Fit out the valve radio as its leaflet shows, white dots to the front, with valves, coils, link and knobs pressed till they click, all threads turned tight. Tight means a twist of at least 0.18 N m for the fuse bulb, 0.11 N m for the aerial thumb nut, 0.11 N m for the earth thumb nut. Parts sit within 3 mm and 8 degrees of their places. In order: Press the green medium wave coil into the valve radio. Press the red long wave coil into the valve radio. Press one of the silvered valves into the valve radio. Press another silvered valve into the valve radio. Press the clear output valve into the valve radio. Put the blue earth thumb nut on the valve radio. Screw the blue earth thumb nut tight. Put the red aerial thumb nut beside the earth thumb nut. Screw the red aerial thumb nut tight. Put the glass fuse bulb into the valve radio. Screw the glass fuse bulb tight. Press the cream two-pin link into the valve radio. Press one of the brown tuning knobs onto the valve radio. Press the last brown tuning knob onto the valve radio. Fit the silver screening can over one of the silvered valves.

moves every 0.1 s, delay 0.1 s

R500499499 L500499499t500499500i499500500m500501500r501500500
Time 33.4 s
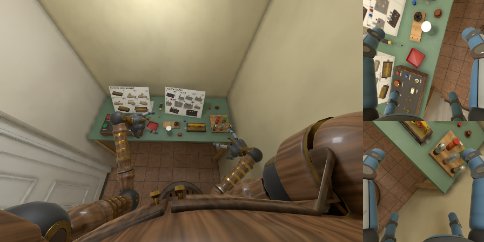C557 R594728343487582556599512506195t500390679i609500679m500609679r391500679e526670235 L434702371526589539581502441195t500610679i610500679m500390679r390500679e438676248

R505493502496503498500t500506500i494500500m500494500r506500500 L496503488499500503500t500494500i494500500m500506500r506500500
R512482505491507496500t500512500i489500500m500489500r511500500 L490509470498499508500t500488500i488500500m500512500r512500500
R518473508486511493500t500511500i489500500m500489500r511500500 L486514456497497513500t500489500i488500500m500512500r512500500
R521468510484515492500t500509500i489500500m500489500r511500500 L485516450496497518500t500491500i489500500m500511500r511500500
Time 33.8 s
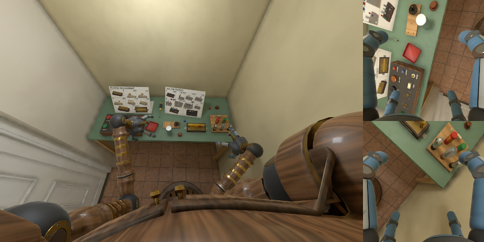C557 R598723345494587549600508498182t500399679i601500679m500601679r399500679e528671236 L430705362518591537581507442182t500601679i601500679m500399679r399500679e439677243

R521469510486515492500t500506500i489500500m500489500r511500500 L483517448496497518500t500494500i489500500m500511500r511500500
R518474509489512493500t500505500i489500500m500489500r511500500 L481518447496497514500t500495500i489500500m500511500r511500500
R512483506493507495500t500505500i489500500m500489500r511500500 L479520447497498509500t500495500i489500500m500511500r511500500
R505492502497503498500t500507500i489500500m500489500r511500500 L477521448497499506500t500493500i489500500m500511500r511500500
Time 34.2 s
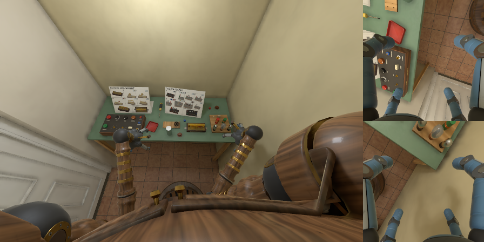C557 R607712349512594531597495478160t500408679i588500679m500588679r412500679e539675245 L421713340496595532580523444160t500592679i587500679m500413679r413500679e443677222

Rt500508500i489500500m500489500r511500500 L475521449497499504500t500492500i488500500m500511500r511500500
Rt500508500i489500500m500489500r511500500 L474521451498499503500t500491500i488500500m500512500r512500500
Rt500508500i489500500m500489500r511500500 L475522450498499503500t500491500i488500500m500512500r512500500
Rt500509500i489500500m500489500r511500500 L478521448497499504500t500491500i488500500m500512500r512500500
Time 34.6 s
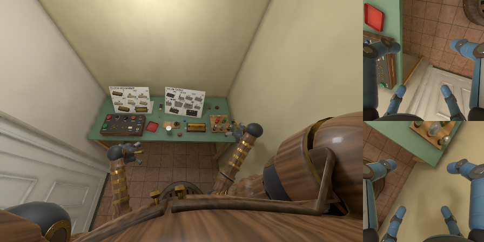C557 R608711349513595529597494476138t500417679i575500679m500575679r425500679e541675247 L411723318490595529579525444136t500582679i573500679m500426679r426500679e447672202

Rt500509500i488500500m500488500r512500500 L483519447497499504500t500491500i488500500m500512500r512500500
Rt500509500i488500500m500488500r512500500 L487517446497500503500t500491500i488500500m500512500r512500500
Rt500509500i488500500m500488500r512500500 L489516444495499502500t500490500i488500500m500512500r512500500
Rt500511500i487500500m500487500r513500500 L490515443494499501500t500488500i488500500m500512500r512500500e507479464
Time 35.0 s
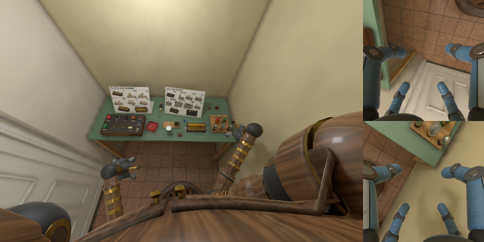C557 R607711349513595529597494476113t500428679i561500679m500561679r439500679e541675247 L403731295486596524578526444111t500571679i559500679m500440679r440500679e452665183

Rt500512500i487500500m500487500r513500500 L491515443493499501500t500488500i487500500m500513500r513500500
Rt500512500i487500500m500487500r513500500 L492515443492499501500t500488500i487500500m500513500r513500500
Rt500513500i487500500m500487500r513500500 L493513448494499502500t500487500i493500500m500511500r511500500
Rt500513499i487500499m500487499r513500499 L494511455496500503500t500487500i494500500m500506500r506500500
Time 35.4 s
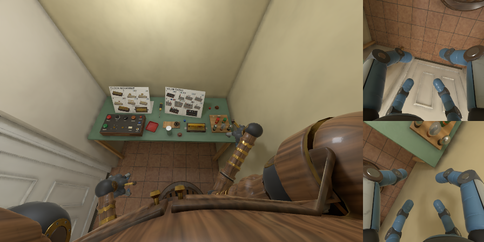C557 R607711350513595529597494476083t500443679i546500679m500546679r454500679e542675248 L399738270484598514579521442081t500556679i545500679m500455679r455500679e456655169

Rt500513499i488500499m500488499r512500499 L497508470t500487500i496500500m500503500r503500500
Rt500513500i494500500m500494500r506500500 L499503488t500495498i491500497m500509497r509500497
Rt500512500i496500500m500496500r504500500 Lt500484493i473500489m500526489r526500489
Ri499500500m500499500r501500500 Lt500497499i496500499m500503499r503500499
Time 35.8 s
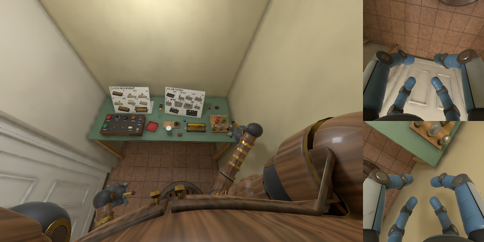C557 R607711350513595530597494476055t500459679i534500679m500534679r466500679e541675248 L398740260482598512578522442059t500542678i537500678m500464678r463500678e458649162

Rt500509496i483500493m500483493r517500493 Lt500488497i487500495m500512495r512500495
Rt500502500i499500500m500499500r501500500 Lt500505504i515500506m500485506r485500506
Rt500508497i489500495m500489495r511500495 Li512500504 B504503500
Rt500517492i479500488m500479488r521500488 B511507501
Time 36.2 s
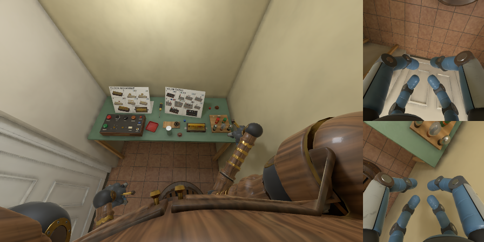C557 R607711350513595529597494476039t500468677i526500676m500526676r474500676e541675247 L398740260482598512578522442046t500535677i530500676m500470676r470500676e458649162

Rt500498501i504500502m500504502r496500502 B518512501
Rt500493504i513500506m500513506r487500506 B526518502
B533523503
B539526503
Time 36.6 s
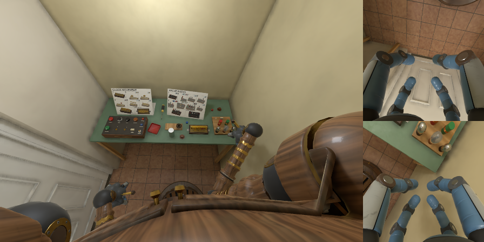C557 R606711350513595530597494476039t500469678i527500677m500527677r473500677e541676247 L397740260481597512578522442059t500540679i539500679m500461679r461500679e458649162

B544530503
Ri501500500m500501500r499500500 B548533503
B551535504
B554537504
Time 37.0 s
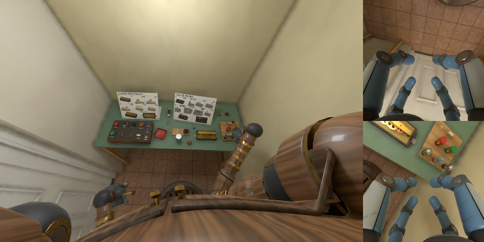C557 R607711350513595530597494476045t500468679i532500679m500532679r468500679e543675245 L398740260482598512578522442059t500540679i539500679m500461679r461500679e460649160

B556538504
B557539504
B556538505
B555537504
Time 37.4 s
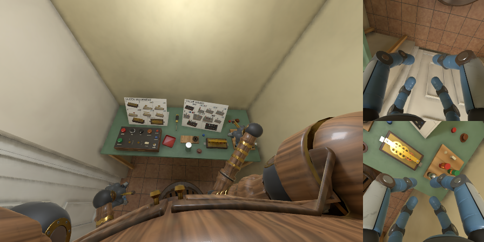C557 R607711350513595529597494476045t500467679i532500679m500532679r468500679e544675245 L398740260482598512578522442059t500540679i539500679m500461679r461500679e461649159

B552535504
B548533504
B543530503
B538526503
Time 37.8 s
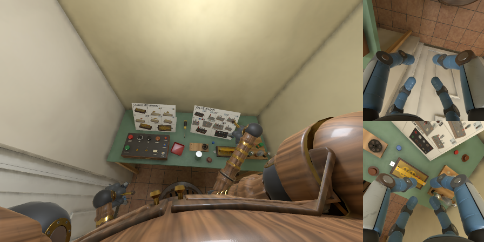C557 R608711349514595529597493476045t500467679i532500679m500532679r468500679e544675245 L398741259482598511578521442059t500540679i539500679m500461679r461500679e461649159

B532522503
L502499498 B526517502
B519512501
B511507501
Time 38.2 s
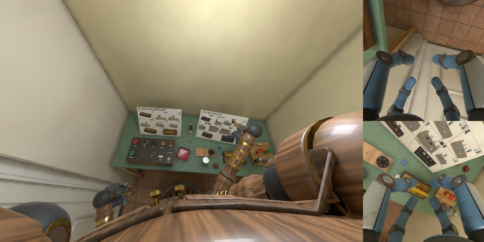C557 R608711349514595529597493476045t500467679i532500679m500532679r468500679e543675246 L399741259482598511578521442059t500540679i539500679m500461679r461500679e460649160

hold
hold
hold
hold
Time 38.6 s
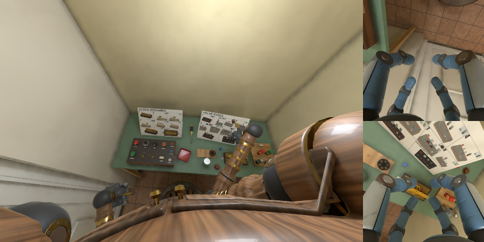C557 R608711349514595529597493476045t500467679i532500679m500532679r468500679e541675247 L398740259482598512578522442059t500540679i539500679m500461679r461500679e458649161

hold
hold
hold
hold
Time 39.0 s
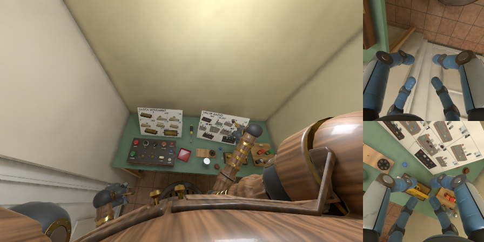C557 R607711350513595529597494476045t500467679i532500679m500532679r468500679e542675247 L398740260482598512578522442059t500540679i539500679m500461679r461500679e458649162

hold
hold
R500502499 L500502499
R500507500e500507500 L500507500e500507500
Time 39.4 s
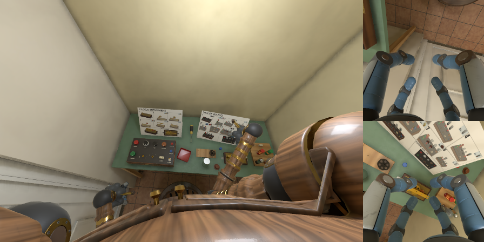C557 R607711350513595529597494476045t500467679i532500679m500532679r468500679e541675248 L398741260482598512578522442059t500540679i539500679m500461679r461500679e458649162

R500513500e501515500 L500513500e500515500
R500519500e500520500 L500519500e500520500
R500523500e499520499 L500523500e500521500
R500525499e499520499 L500525499e500521501
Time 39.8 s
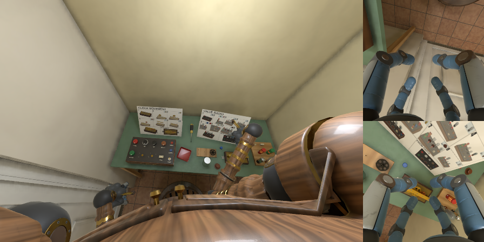C557 R607711350513595529597494476045t500467679i532500679m500532679r468500679e541674247 L398741260482598512578522442059t500540679i539500679m500461679r461500679e458648162

R500522499e499520499 L500522499e500520500
R500519499e500520500 L500520499e500520500
R500519499e500520500 L500519500e500520500
R500520500e500520500 L500520500e500520500
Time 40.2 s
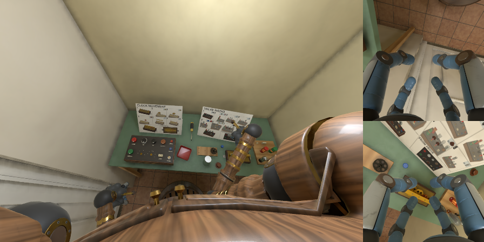C557 R607712350513595529597494476045t500467679i532500679m500532679r468500679e541674247 L398742260482598512578522442059t500540679i539500679m500461679r461500679e458648162

R500520500e500520500 L500520500e500520500
R500520500e500520500 L500520499e500520500
R500519499e500520500 L500519499e500520500
R500518499e500520501 L500519499e500520500
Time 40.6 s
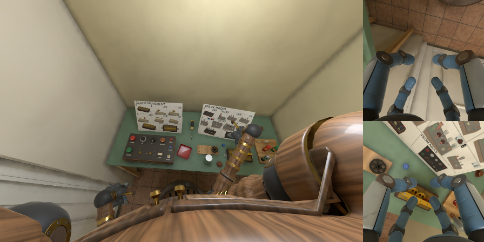C557 R607713350513595529597494476045t500467679i532500679m500532679r468500679e541674247 L398742260482598512578522442059t500540679i539500679m500461679r461500679e458648162

R500519499e500520500 L501520500e500520500
R501520500e500520500 L501520500e500520500
R500519500e500520501 L500519500e500520500
R500516500e501520501 L500516499e500519499
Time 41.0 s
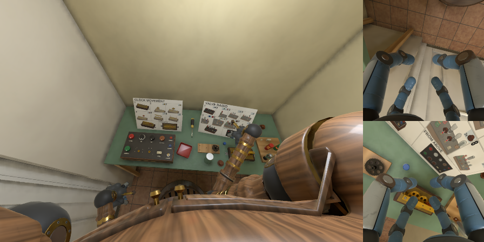C557 R607712350513595529597494476045t500467679i532500679m500532679r468500679e541674247 L398742260482598512578522442059t500540679i539500679m500461679r461500679e458648162

R500511499e502519501 L500511499e500517498
R500505499 L500505500
L500501500
R500500500
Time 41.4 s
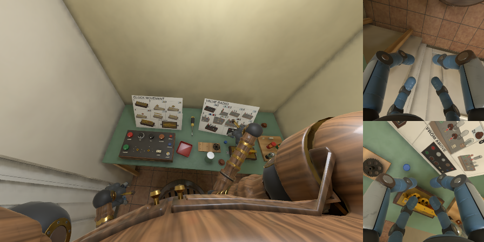C557 R607710350514595530597493476045t500467679i532500679m500532679r468500679e541676248 L398740260482598512578522442059t500540679i539500679m500461679r461500679e458649162

hold
hold
hold
R504500499500501500500
R513501498500504500500
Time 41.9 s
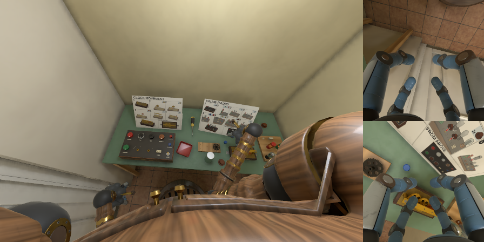C557 R607711350514595529597494476045t500467679i532500679m500532679r468500679e541675248 L398741260482598512578522442059t500540679i539500679m500461679r461500679e458649162

R527502497500507500500
R541502496500511500500e522504510
R552500496500515500500e529504513
R557498496501517500500e531503516
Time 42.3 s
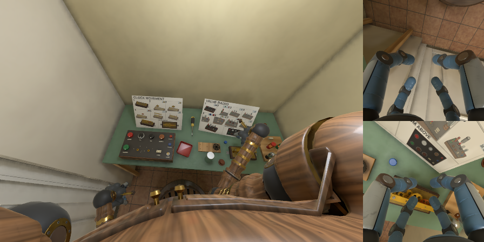C557 R622711348517595527593494463045t500467679i532500679m500532679r468500679e547676251 L398740260482598512578522442059t500540679i539500679m500461679r461500679e458649162

R558496495502518500500e530502518
R554494496502517500500e527501518
R546492497503516500500
R535493497503513500500
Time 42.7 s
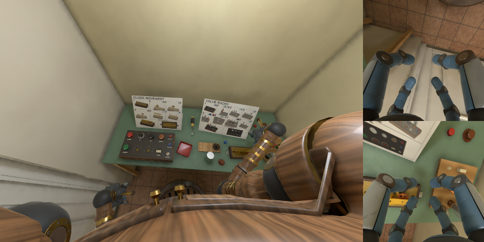C557 R646710347523594524580496440045t500467679i532500679m500532679r468500679e560677259 L398740260482598512578522442059t500540679i539500679m500461679r461500679e458649162

R523495497502508500500
R510497499501504500500
R502498499
hold
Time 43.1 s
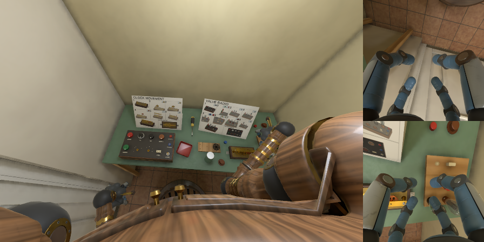C557 R655708346525594524573498432045t500467679i532500679m500532679r468500679e565677263 L398740260482598512578522442059t500540679i539500679m500461679r461500679e458649162

hold
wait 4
R499499499
hold
hold
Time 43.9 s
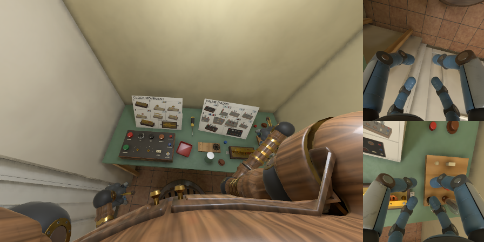C557 R655708346525594524573498432045t500467679i532500679m500532679r468500679e565677263 L398740260482598512578522442059t500540679i539500679m500461679r461500679e458649162

R525500498502509500500
R551501496503518502500
R561504495501520506500
R560506496498519509500
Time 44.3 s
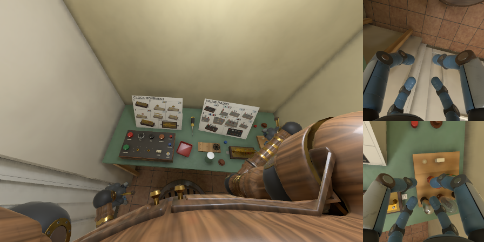C557 R669708345527594522561501420045t500467679i532500679m500532679r468500679e572676267 L398740260482598512578522442059t500540679i539500679m500461679r461500679e458649162

R552505497495516513500
R544504497492513515500e555476542
R540503497491511514500e553471539
R536505498492510511500
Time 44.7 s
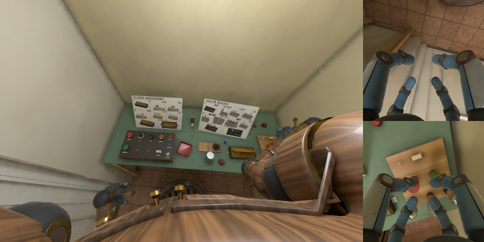C557 R690712344510599508540503408045t500467679i532500679m500532679r468500679e594668283 L398740260482598512578522442059t500540679i539500679m500461679r461500679e457649161

R532508497494508508500
R517508498497504504500
R504505499499501500500
hold
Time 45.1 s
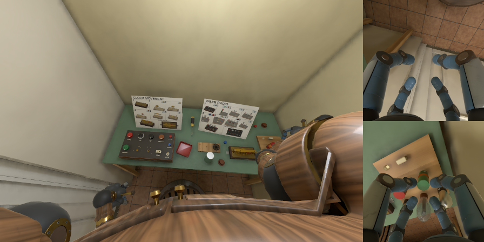C557 R701716343499600500531500405045t500467679i532500679m500532679r468500679e610657293 L397740259482598512578522442059t500540679i539500679m500461679r461500679e457649161

hold
hold
hold
R500511498500495500500
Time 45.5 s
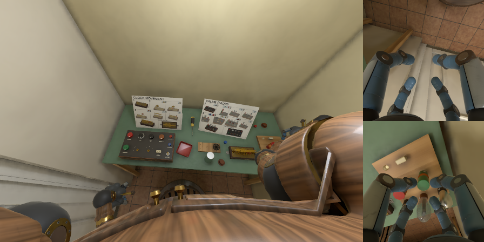C557 R701716343500600500531500405045t500467679i532500679m500532679r468500679e610658293 L398741260482598512578522442059t500540679i539500679m500461679r461500679e457649162

R500522498500491500500
R499525499500494500500
R498522499
R498513499
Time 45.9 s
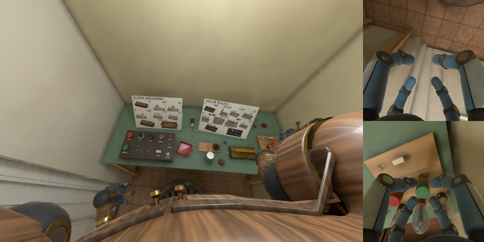C557 R701725343500600499539500408045t500467679i532500679m500532679r468500679e610658293 L397740259482598512578522442059t500540679i539500679m500461679r461500679e457649161

hold
hold
hold
hold
hold
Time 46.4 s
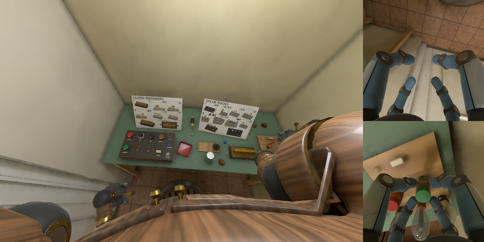C557 R701728343500600500539500408045t500467679i532500679m500532679r468500679e610658292 L397741259482598512578522442059t500540679i539500679m500461679r461500679e457649161

Rt500505500i495500500m500495500r505500500
hold
Rt500505500
Rt500505500i495500500m500495500r505500500
Rt500505500i495500500m500495500r505500500
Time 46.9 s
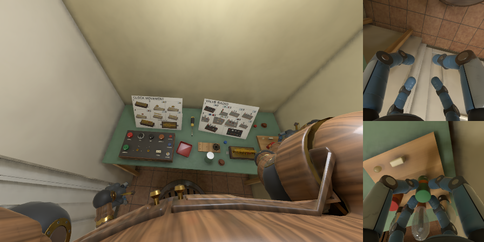C557 R701728343500600500539500408035t500473679i528500679m500528679r472500679e610658292 L397740259482598512578522442059t500540679i539500679m500461679r461500679e457649161

Rt500505500i495500500m500495500r505500500
Rt500501500i495500500m500498500r505500500
Rt500503498i495500497m500495497r505500497
Rt500509495i487500493m500486493r514500493
Rt500515491i479500487m500478487r521500487
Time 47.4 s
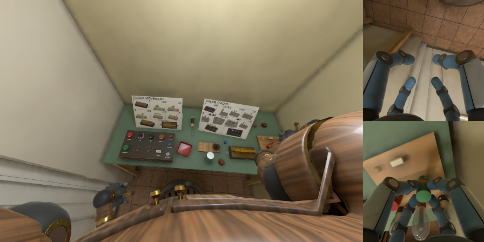C557 R701728343500600500539500408030t500476679i524500680m500525679r475500680e610658292 L398741259482598512578522442059t500540679i539500679m500461679r461500679e457649161

R500494499t500516491i478500487m500477487r523500487
R500484499
R497470500500499500500t500515492
R492455500500497500500
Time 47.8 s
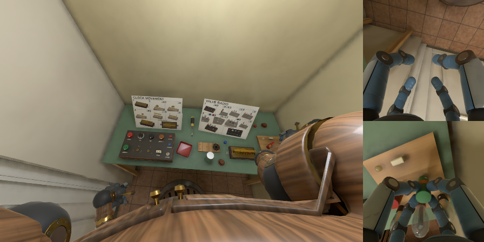C557 R701725343500600500539500408026t500478678i523500678m500523678r477500678e609658292 L397740259482598512578522442059t500540679i539500679m500461679r461500679e457649161

R482448499500494500500r522501487
R470450500500489500500e490508495
R469463500500489501500e491508494
R479481499500493501500 L499500499
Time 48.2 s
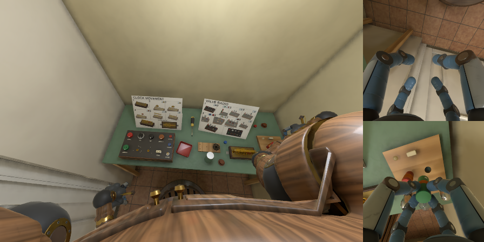C557 R694704343502600501548500412026t500478678i523500678m500523678r477500678e606661291 L397740259481598512578522442059t500540679i539500679m500461679r461500679e457649161

R489493500500496501500
R492498500500497501500
R492497500500498500500
R490495500500498500500
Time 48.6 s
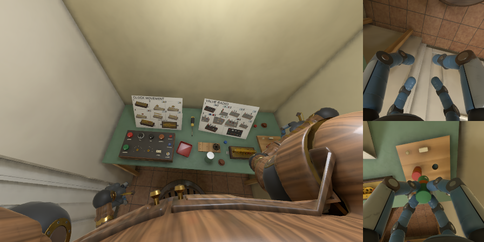C557 R687699343501600501555500416026t500478678i523500678m500523678r477500678e603663290 L398740259482598512578522442059t500540679i539500679m500461679r461500679e457649161

R490495500500497500500e492502502
R491496499e489502506
R491496499500498499500e487502510
R493494500501497499500i479498488m501478488e484501516
